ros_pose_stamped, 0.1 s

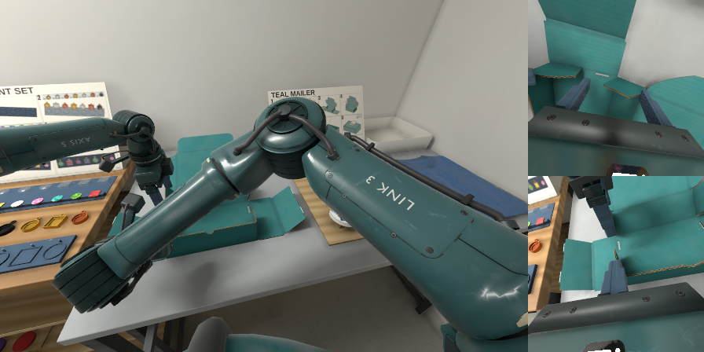R 437 162 85, 78 2 -62, 1 -100 -2, 0. L 570 163 84, 3 -1 -100, 100 1 3, 88. Base. Camera 113 -20 461, 78 -18 -61, -22 -97 0
right_pose: {position: {x: 0.4373, y: 0.1616, z: 0.0855}, orientation: {x: -0.900, y: -0.002, z: -0.436, w: 0.009}}
right_gripper: {position: 0.0000}
left_pose: {position: {x: 0.5702, y: 0.1631, z: 0.0839}, orientation: {x: 0.705, y: 0.709, z: 0.008, w: 0.013}}
left_gripper: {position: 0.0877}
base: {forward: 0.0000, left: 0.0000, turn_left: 0.000}

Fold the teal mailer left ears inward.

right_pose: {position: {x: 0.4346, y: 0.1611, z: 0.0744}, orientation: {x: -0.907, y: -0.004, z: -0.421, w: 0.008}}
left_pose: {position: {x: 0.5447, y: 0.1628, z: 0.0869}, orientation: {x: 0.706, y: 0.708, z: 0.001, w: 0.006}}
left_gripper: {position: 0.0828}
base: {forward: -0.0001, left: 0.0001, turn_left: 0.000}
